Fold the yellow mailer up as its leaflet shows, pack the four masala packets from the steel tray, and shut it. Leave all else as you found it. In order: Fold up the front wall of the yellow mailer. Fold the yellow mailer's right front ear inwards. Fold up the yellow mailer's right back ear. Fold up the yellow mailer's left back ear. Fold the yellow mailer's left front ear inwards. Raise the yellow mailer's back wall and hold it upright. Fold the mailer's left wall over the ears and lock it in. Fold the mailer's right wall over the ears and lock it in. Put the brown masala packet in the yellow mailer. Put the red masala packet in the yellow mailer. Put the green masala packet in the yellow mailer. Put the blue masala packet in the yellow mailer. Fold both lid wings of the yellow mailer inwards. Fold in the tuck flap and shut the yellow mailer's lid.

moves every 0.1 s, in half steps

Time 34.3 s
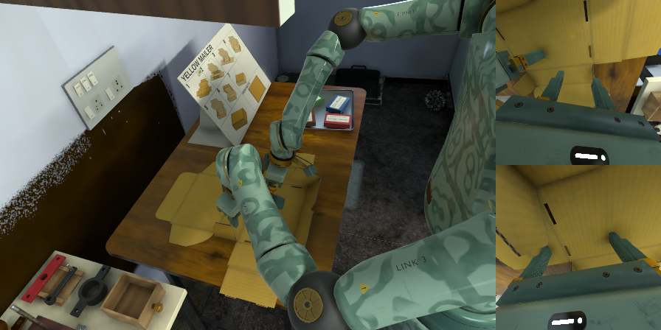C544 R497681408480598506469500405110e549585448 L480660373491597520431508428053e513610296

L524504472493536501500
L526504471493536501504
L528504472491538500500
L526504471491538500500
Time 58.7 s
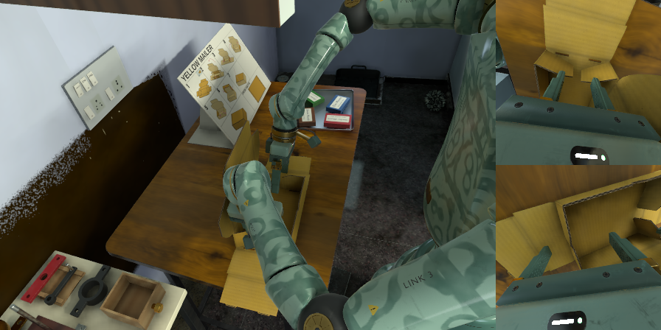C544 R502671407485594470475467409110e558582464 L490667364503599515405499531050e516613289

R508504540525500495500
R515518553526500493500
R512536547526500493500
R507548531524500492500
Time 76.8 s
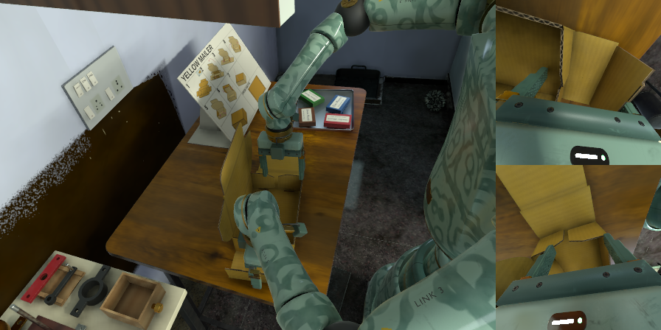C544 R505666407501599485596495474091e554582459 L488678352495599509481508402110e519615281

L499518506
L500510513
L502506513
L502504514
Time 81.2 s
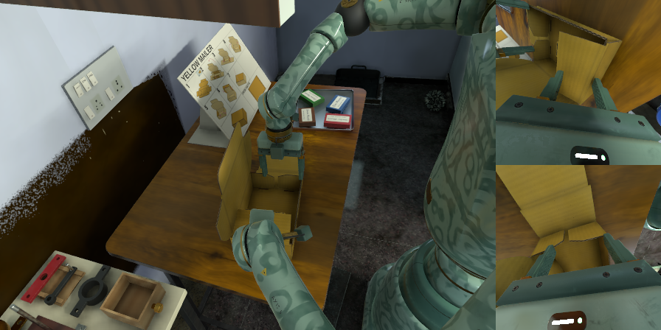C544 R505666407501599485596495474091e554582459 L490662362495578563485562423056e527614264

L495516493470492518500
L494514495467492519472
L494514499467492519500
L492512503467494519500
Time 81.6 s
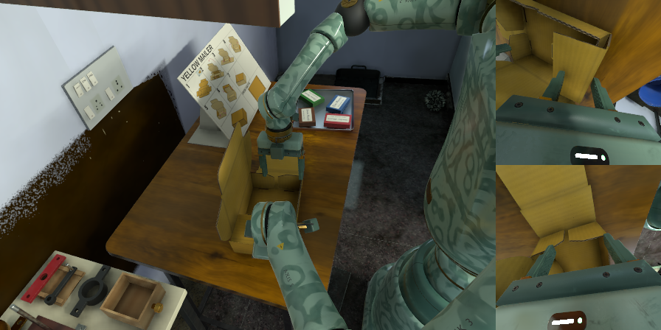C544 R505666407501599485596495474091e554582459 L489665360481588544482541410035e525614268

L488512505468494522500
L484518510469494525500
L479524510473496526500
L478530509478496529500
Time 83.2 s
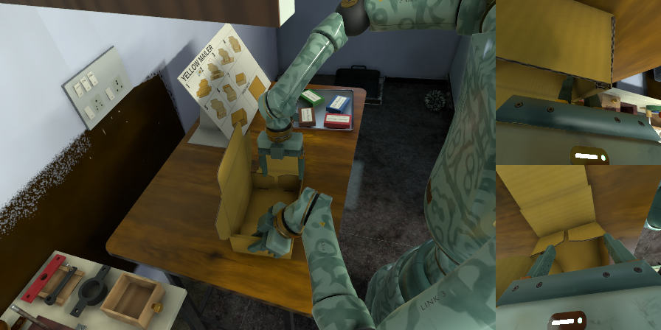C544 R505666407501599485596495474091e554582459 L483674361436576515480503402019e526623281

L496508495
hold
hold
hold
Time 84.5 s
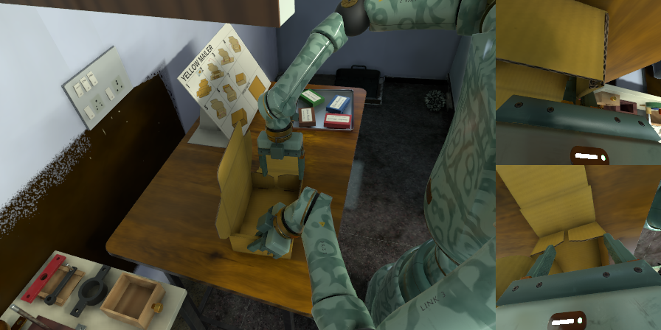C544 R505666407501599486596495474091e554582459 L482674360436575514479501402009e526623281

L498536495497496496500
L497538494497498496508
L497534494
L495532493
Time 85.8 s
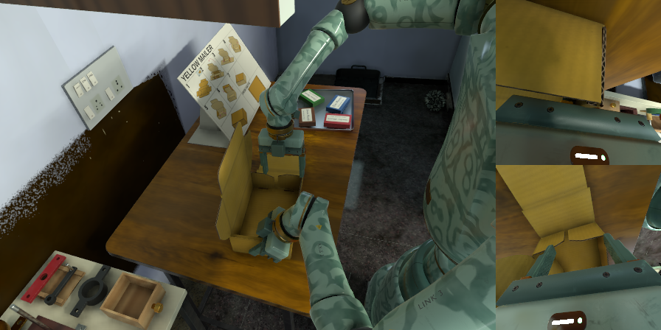C544 R505663409500599486596496472091e555581460 L483678360439578514479501402009e526623282

R509478534499528502504
R510492537500536500500
R509498534500538500500
R508502531498540499500e518484523
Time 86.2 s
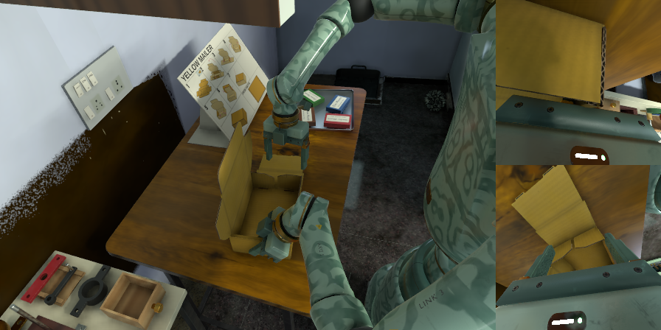C544 R508661416496599486586497448095e559577467 L483678360439578514479501402009e526623282

R508502531498540499504
R508502533499538497500
R507502531499538497500
R504504527499538497500
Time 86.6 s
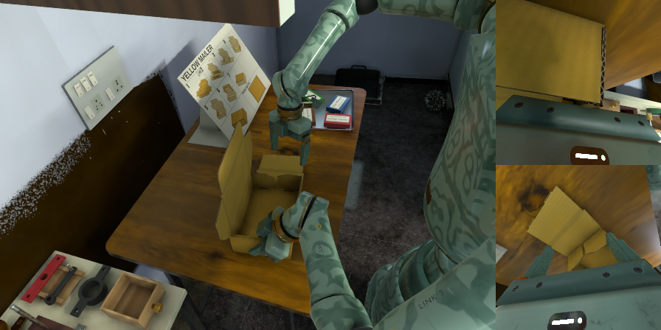C544 R510661423493599487567495426099e563574471 L483678360439578514479500402009e526623282

R500504522499538497503
R496506521499538497500
R495508518499538497500
R492508516500538496500
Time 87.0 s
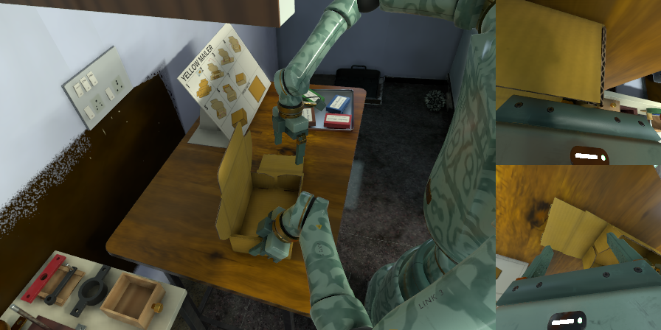C544 R509662427491599489544494411102e565574473 L483678360439578514479500402009e526623282

R489508512500538496504
R488508510500538496500
R489510512499540497504
R489508512499538497500
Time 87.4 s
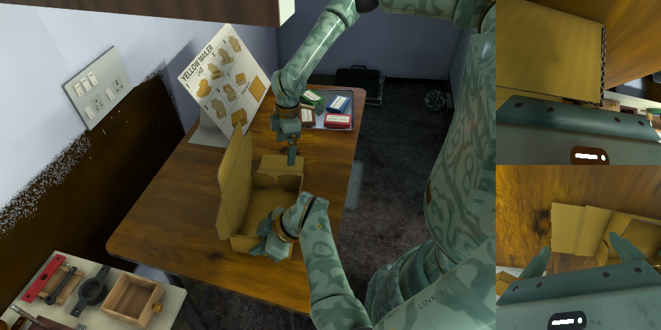C544 R507664429491599491517493402110e564574472 L483678360439578514479500402009e526623282

R489508512500538496500
R487510511500538496500e489494487
R488516510502536496500
R491534509504530497500
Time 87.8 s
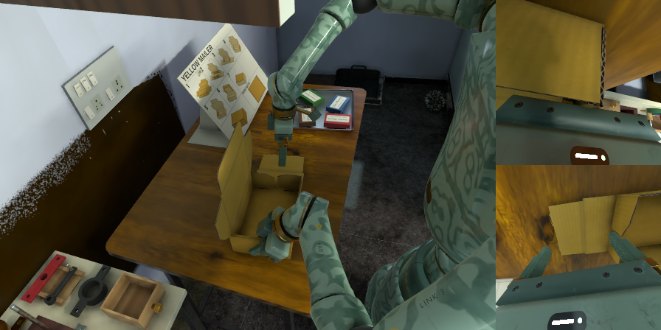C544 R506666431492599494493493401110e562573469 L483678360439578514479501402009e526623282

R495558506505520496500
R498568504505508496500
R500562500505498496500
R501546498504494497500
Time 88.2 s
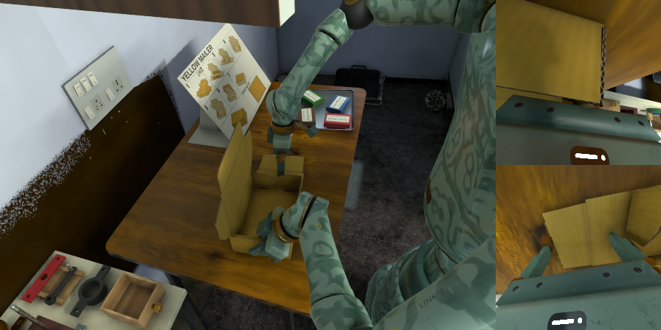C544 R505679432495600498485497401110e559581465 L483678360439578514479500402009e526623282

R498528499
R498518499
R498516499
R500512500
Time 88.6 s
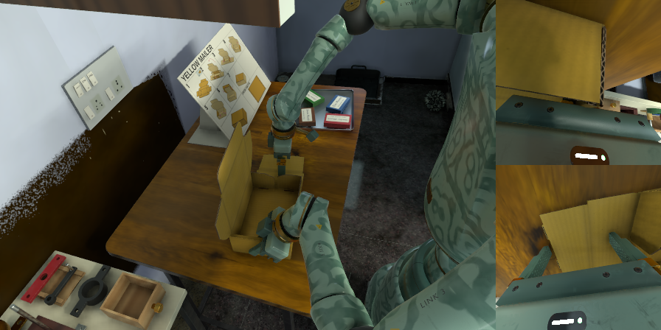C544 R505682432494600498486497401110e558584463 L483678360439578514479501402009e526623282

R500512500500500500500
hold
hold
R495506493497500501500
R490502484496498500500
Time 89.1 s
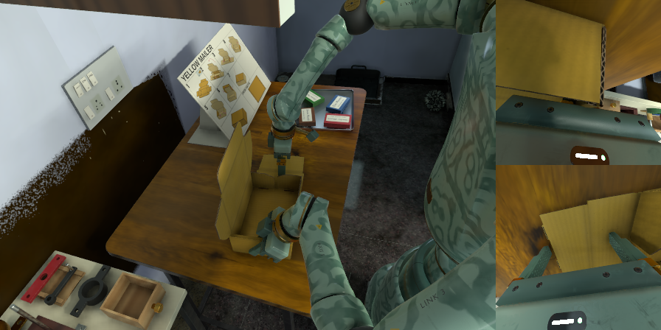C544 R505682432494600498486497401110e558584464 L483678360439578514479501402009e526623282

R489502478
R490502479
hold
hold
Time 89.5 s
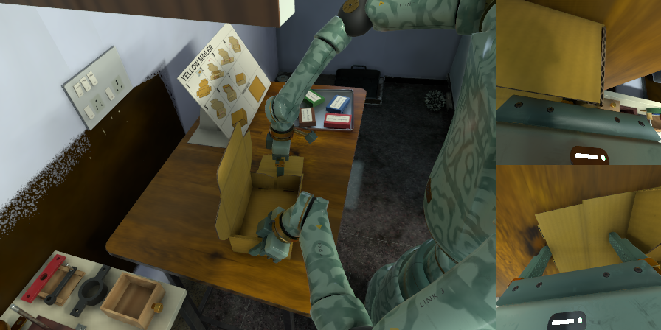C544 R504682430494600498486497401110e557584462 L483678360439578513479500402009e526623282

hold
R496500482
R495500479
hold
R497498480495498502500
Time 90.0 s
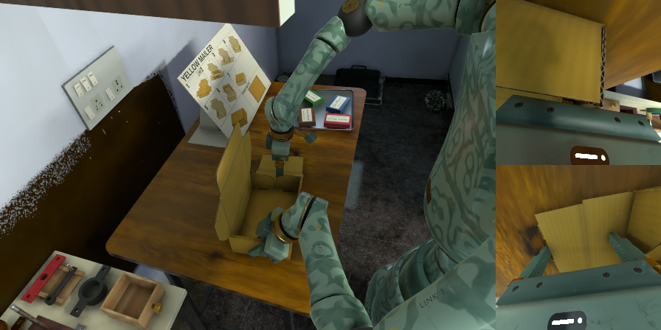C544 R504681430494600498486498401110e557584462 L482678360439578513479500402009e526623281

R497492480493498501500
R497486480490498502500
R495478479487498507500
R496470478483500511500
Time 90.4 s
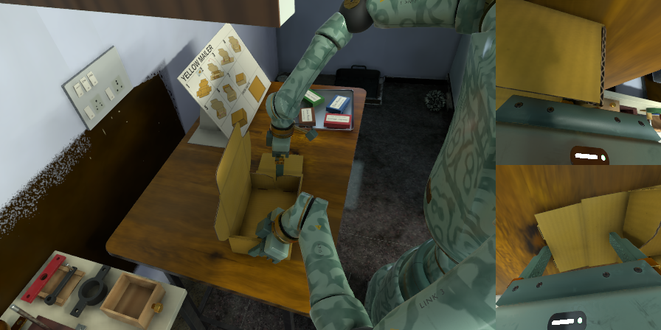C544 R504678430491599495486494401110e558582464 L482678359439578513479500402009e526623281

R493460474479504518500e526478536
R491456470476508521500e530478538 L497520501
R493472474481506515500
R496490478
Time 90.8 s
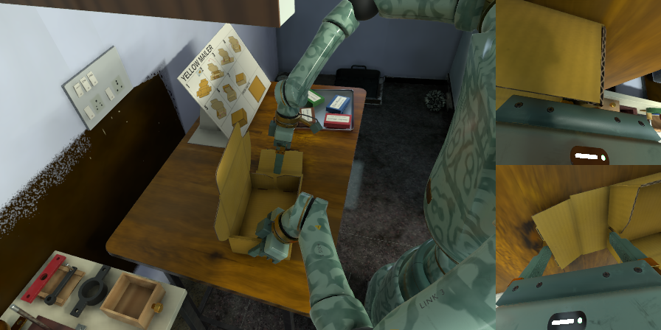C544 R503671428479597487483483403110e563578471 L482678359439578513479500402009e526623281

hold
hold
hold
R495484475484504510500
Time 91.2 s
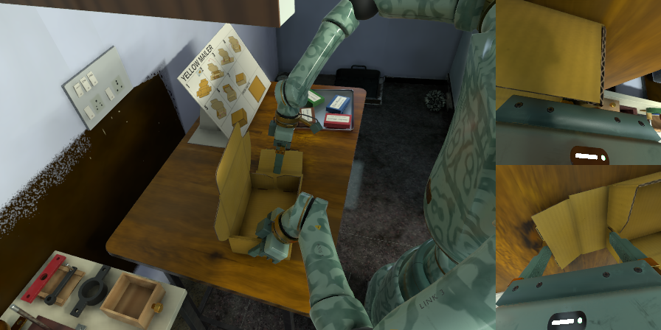C544 R503670428479597487482483403110e563577471 L482678359439578513479500402009e526623281

R490466463474508516500
R490462454473504513500
R489468456479500505500
R488478453487498495500
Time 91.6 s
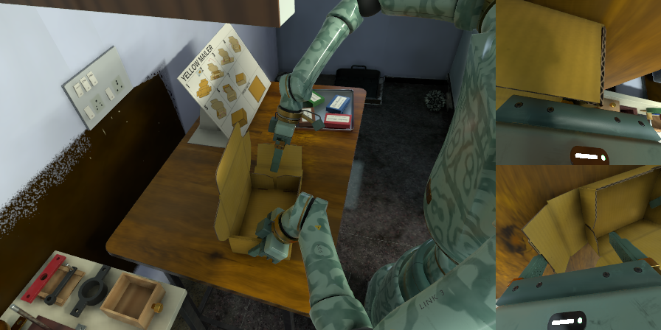C544 R501663419472592473481467408110e566577474 L482678359439578513479500402009e526623281

R487492451493496487500
R486508452495494484500
R487522455495494484500
R489528460496494487500
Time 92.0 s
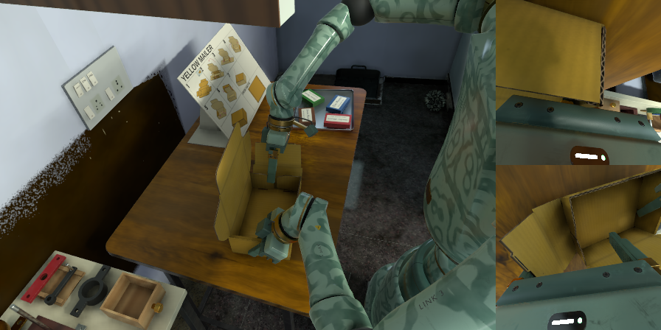C544 R499664410482593469481466408110e560579467 L482678359439578513479500402009e526623281

R493530465498496490500
R494530472
R494532477
R495528484503498499500
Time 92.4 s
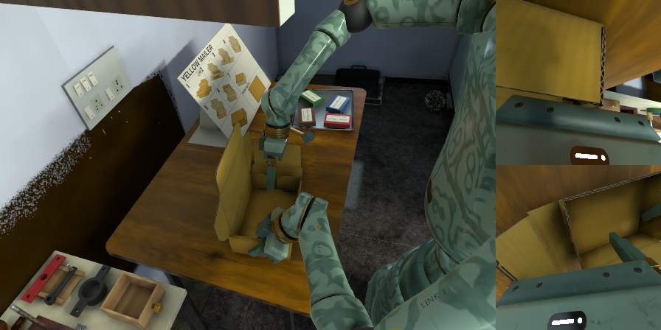C544 R499668408487595473480471407110e556581462 L482678360439578513479500402009e526623281

R497524496510498498500e485496481
R504526518515498497500
R508532540517498498500
R508544545520498497500
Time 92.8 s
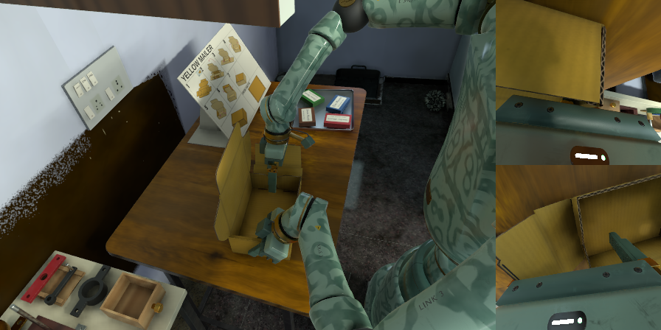C544 R500673413491599487480486403110e553579458 L482678359439578513479500402009e526623281

R504550531520500497500
R501546512517500498500
R499536502512500499500
R497522494
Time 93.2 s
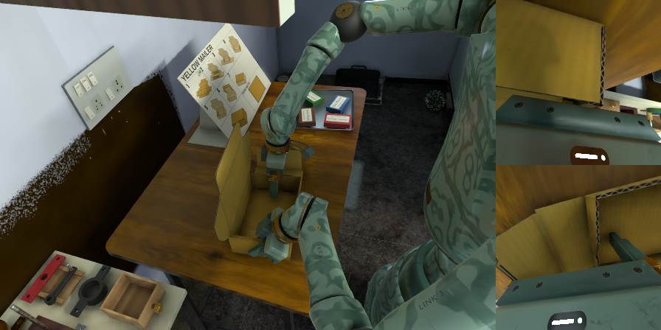C544 R500681415493600498480496402110e551583453 L482678360439578513479500402009e526623281

R497514489
R497508489
R496504491502500501500
R497504492
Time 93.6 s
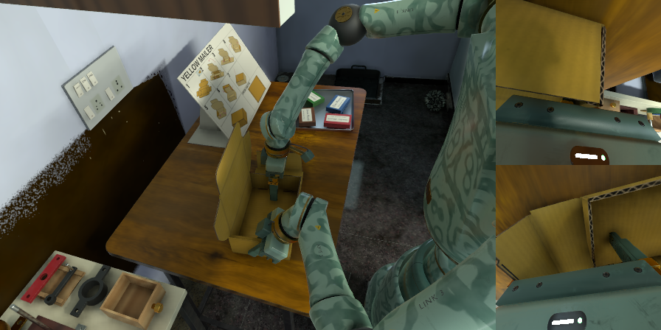C544 R500681414493600499479498402110e550584451 L482678360439578513479500402009e526623281

hold
R497504492497498501500
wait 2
R497500492
R497494489495498502500
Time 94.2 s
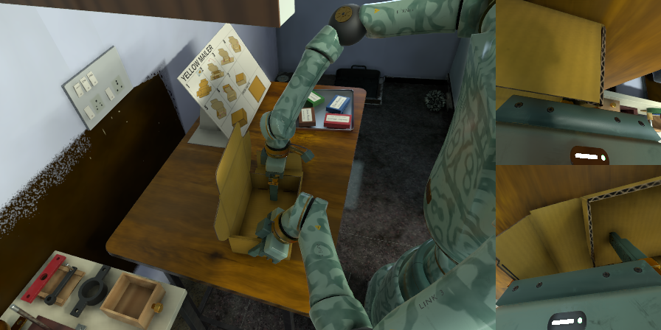C544 R500681414493600499480498402110e550584451 L482678360439578513479500402009e526623281

R497492489492498503500
R497490489490500502500
R497482489488500505500
R497474489486500509500
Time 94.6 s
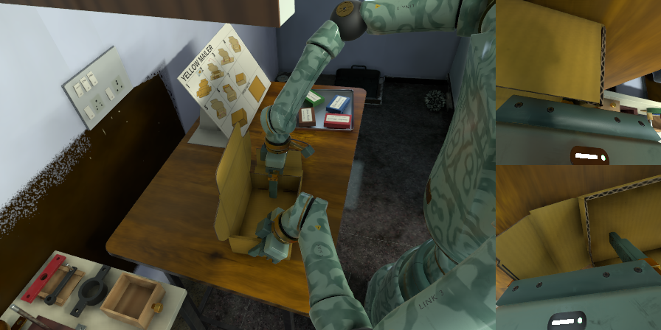C544 R500677413491599493480491402110e551582454 L482678360439578513479500402009e526623281

R497474489489500517500
R497474489493502526500
R498474486495504531500
R498470483493504530500e524494535
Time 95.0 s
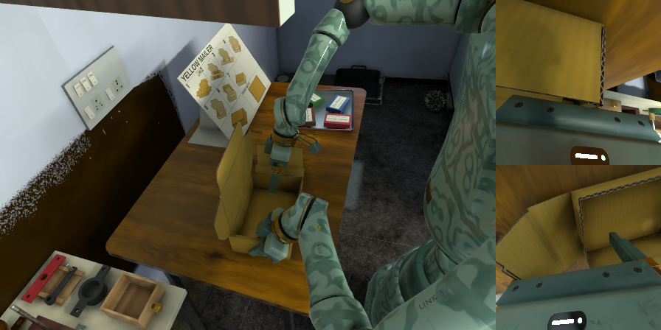C544 R499671412475596490480484403110e554577460 L482678360439578515477500403009e526623281

R497464476482504522500e528502537
R494458472470502514500
R494460472463500506500
R494466477462498500486
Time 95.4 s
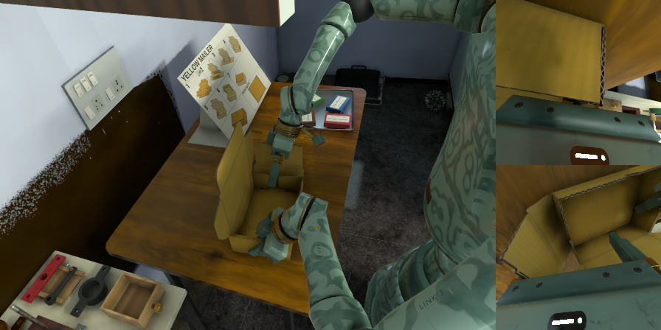C544 R499663406469590471481464409110e559577467 L482678360440578515477500403009e526622281

R494474481462496499500
R493480483464494499474
R493486483467494499500
R493490487470494498472
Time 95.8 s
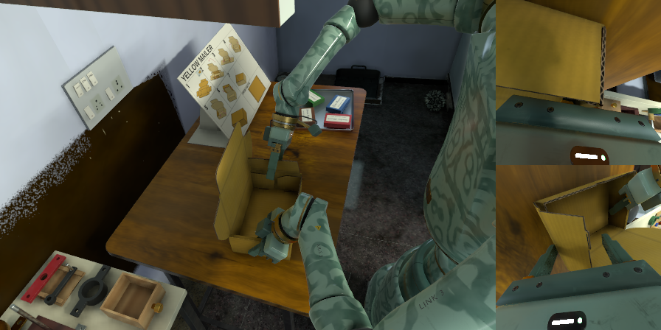C544 R498659403471582451483445418084e565582471 L482678360439578514478500403009e526623281

R498500499478496500500
R501508503484498501500
R502516505493500501497
hold
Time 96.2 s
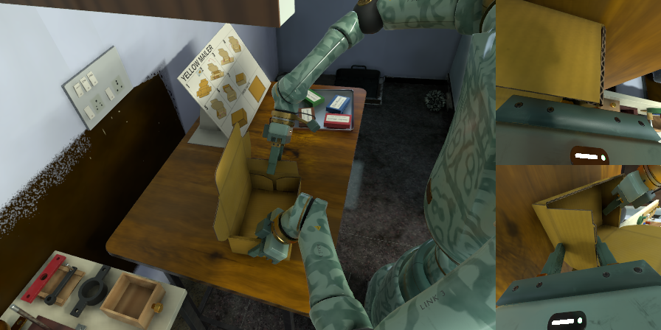C544 R498658404472576441485436425054e569588473 L482678359439578514478500402009e526623281

hold
hold
hold
R500508496487498500500
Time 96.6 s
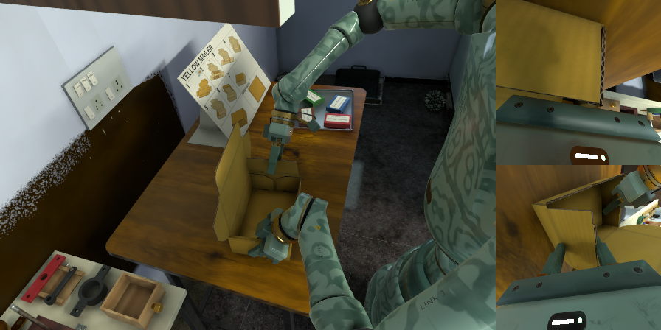C544 R498658404472576441485436425054e569588474 L482678359439578514478500402009e526623281

R499500493474496502516
R500496491467496503500
R499492493469496504514
R498490495478498504500
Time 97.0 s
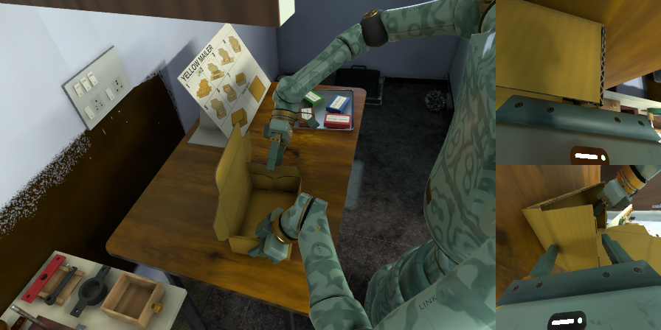C544 R498657403473562426488422439084e574598474 L482678359439578514478500402009e526623281

hold
hold
hold
R499500502484496501500
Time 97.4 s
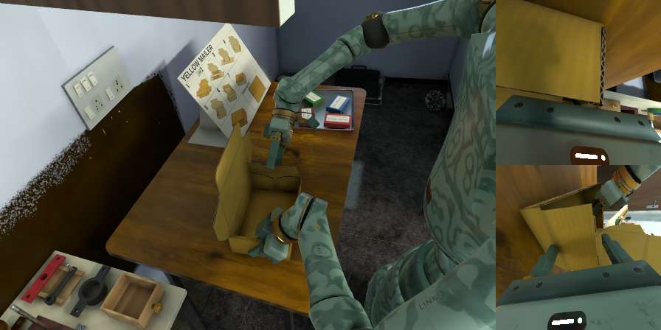C544 R498656404472559424488419442084e575600474 L482678359439578514478500402009e526623281

R501498507469494504500
R503498508461494505500e526568475
R502498510463494506500e521568468
R502514510476496503500e512554468
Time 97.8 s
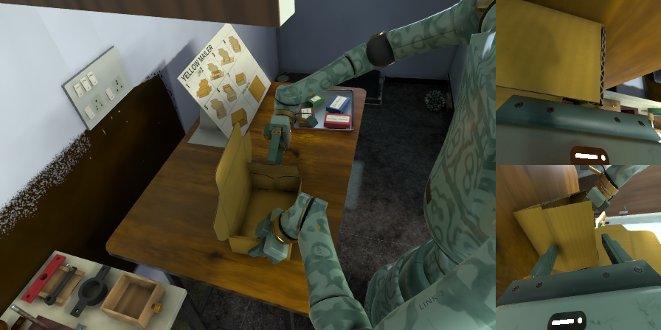C544 R498656406474535410494407465084e580611470 L482678359439578514478500402009e526623281

R502530510e508538472
R501526507e504520484
Re501508494
R499510497501500498463
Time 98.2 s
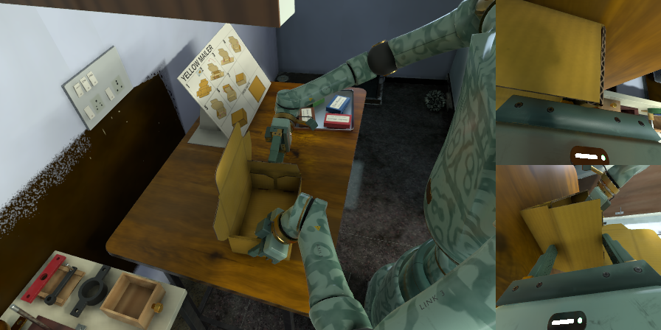C544 R499659408474533409494406467086e581616466 L482678359439578514478500402009e526623281

hold
hold
hold
R499528497504500497500
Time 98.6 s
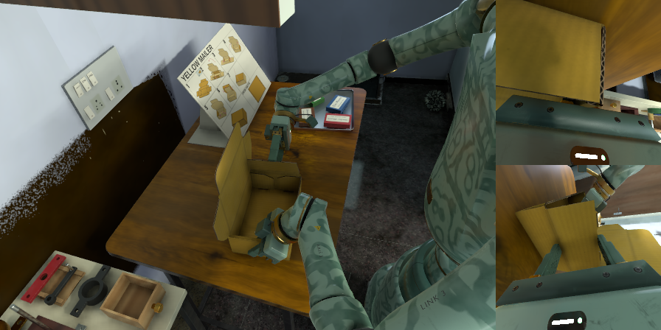C544 R499656408474532409494405468069e581616467 L482678359439578514478500402009e526623281

hold
hold
hold
R497512492505500498510e506508497
R497498489503500499513e507512495
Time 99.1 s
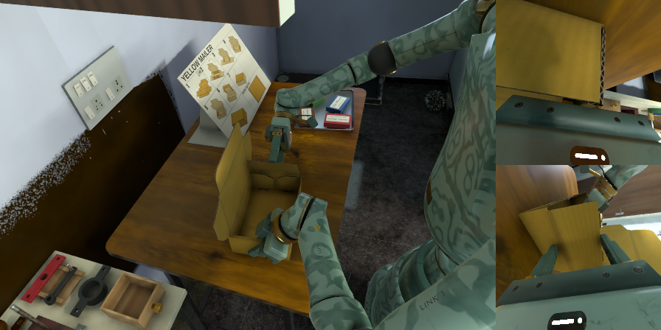C544 R499657407475533409493406467083e581616466 L482678359439578514478500402009e526623281

R493484492488498505500e503520481
R497488501477496506500e499528468
R500498500480496503500e495524470
hold
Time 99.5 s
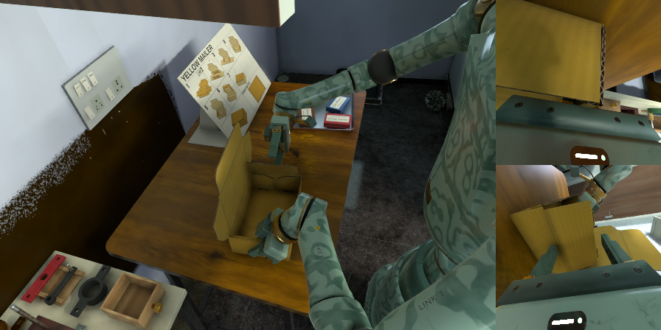C544 R499655407476523406496403478083e581621462 L482678359439578514478500402009e526623281

R498500495497500501500
hold
R497504494
R497518496
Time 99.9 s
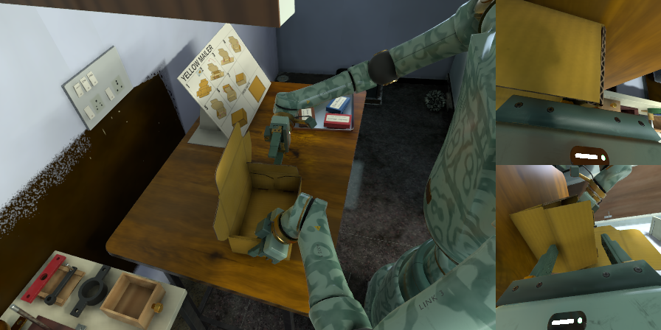C544 R499655408476522406496402478082e581621462 L482678359439578514478500402009e526623281

R500532500498500499464e495516475
R500528500501500498500e500518478
R497512496505502498500e506510492
R496498491514502498500e512502506
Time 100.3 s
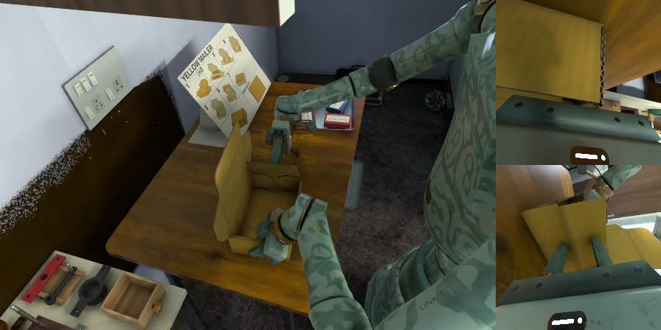C544 R499660408475525407495403475047e581624459 L482678359440578515478501402009e526622281

R496500491524504497500e514496516
R496500491531506496500
R497502489535506493500
R497504489537506494500
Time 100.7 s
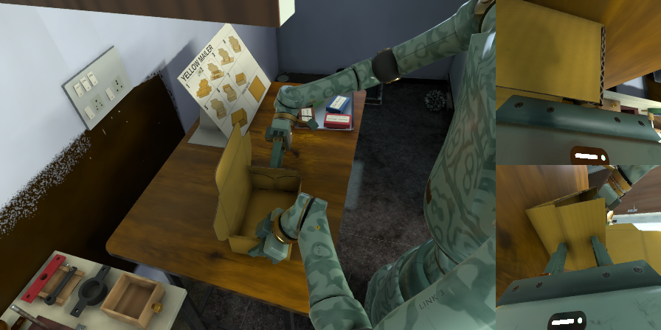C544 R499660407473547416491412453047e584621464 L482678359439578514478500402009e526623281

R497504489537506494496
R496504491537506494500
R496504491536504496500
R496506491536502496500
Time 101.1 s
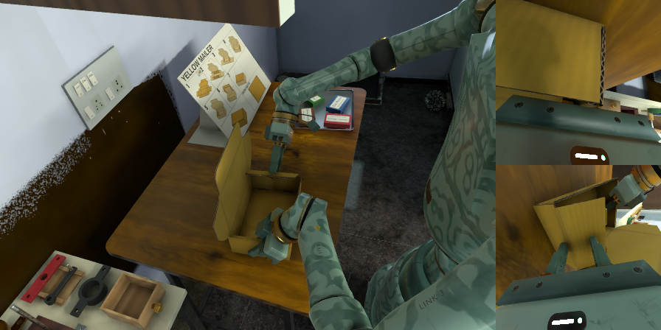C544 R498661406472569433486428432043e581615468 L482678359439578514478500402009e526623281

R497508492531502496500
R498506495519502499500
hold
hold
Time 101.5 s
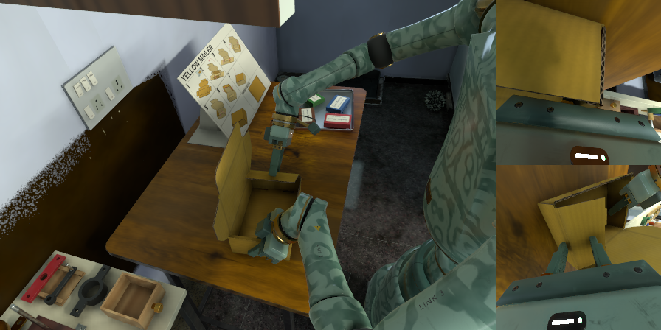C544 R498662406472577442485437424043e579612469 L482678359439578514478500402009e526623281

R498504499511504501500
R497506501523508503495
R496508503531508505500
R496510503535508507490
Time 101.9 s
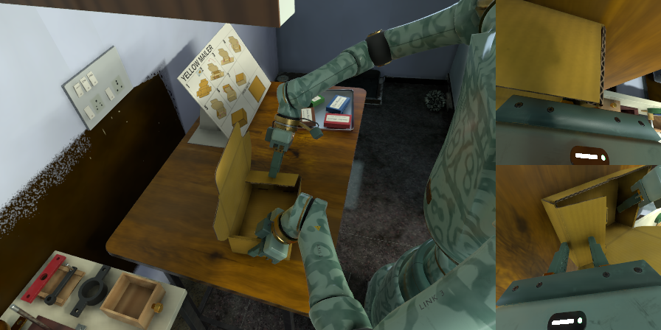C544 R498663407468585458483451415030e577610469 L482678359439578514478500402009e526623281

R496514503537506506500
R494518499537506506500
R489522499537506506500
R482528500537506510500
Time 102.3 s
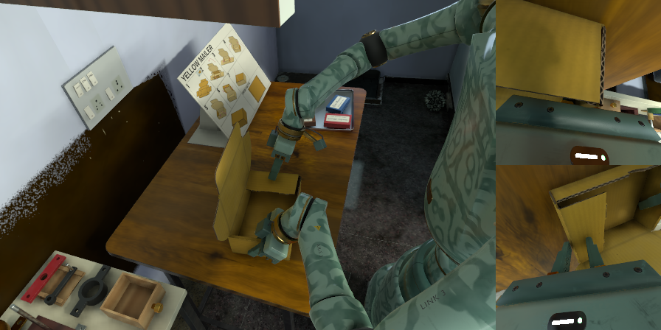C544 R497664407462591484480475405029e572608466 L482678359439578514478500402009e526623281

R475534500536504514500
R477536501531504518500
R478538502527504521500
R481538506525502526500
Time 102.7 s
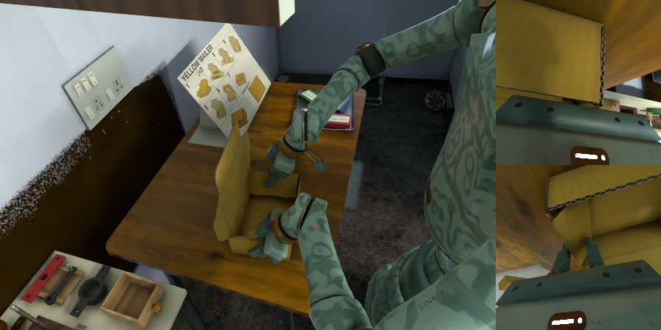C544 R494670407452587503479492402029e569612459 L482678359439578513479500402009e526623281

R485534508521500529500e507522486
R488528510516500526500e511518492
R493514510510500516500e510512498
R497510510503500506471
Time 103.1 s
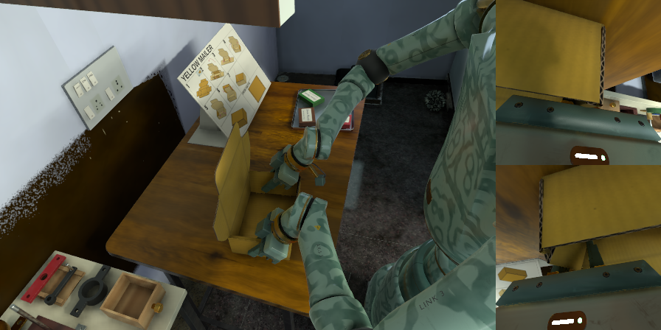C544 R491674408437577513480500402029e570617456 L482678359439578513479500402009e526623281

R499504511
hold
R498500499
R498500499
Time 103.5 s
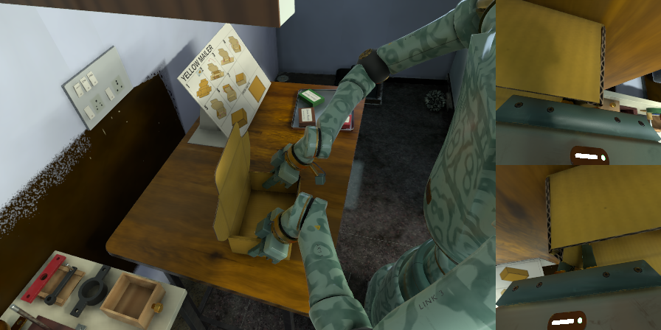C544 R491675410437576513479499402014e571617457 L482678359439578513479500402009e526623281

hold
hold
hold
hold
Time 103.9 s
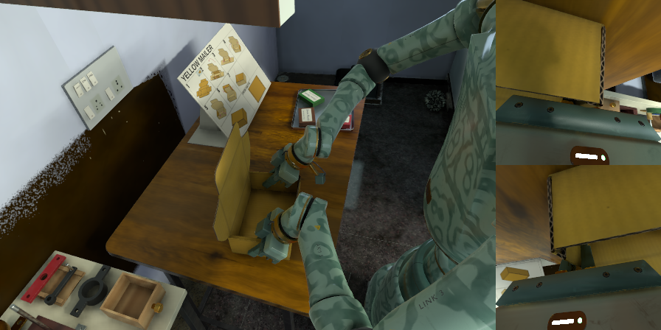C544 R492675410437576513479500402010e571617458 L482678359439578513479500402009e526623281

hold
hold
R499512497501498498508
R500520500
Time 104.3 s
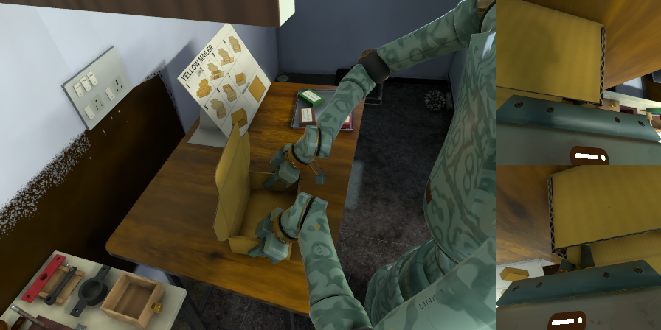C544 R491675410437576513480500402011e572617458 L482678359439578513479500402009e526623281

R501528503
R500532504501500498508
R500532504
R500534504
